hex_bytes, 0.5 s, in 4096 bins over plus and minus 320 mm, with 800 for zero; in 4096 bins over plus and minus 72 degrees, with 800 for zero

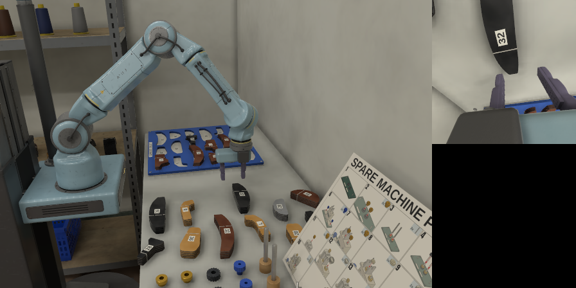R 64 524 1049, 0 100 0, -99 0 -13, 52. Base. Camera 1367, -1 37 93, 100 3 0

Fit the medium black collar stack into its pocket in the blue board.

9217A58387F87FB80A46A800800800
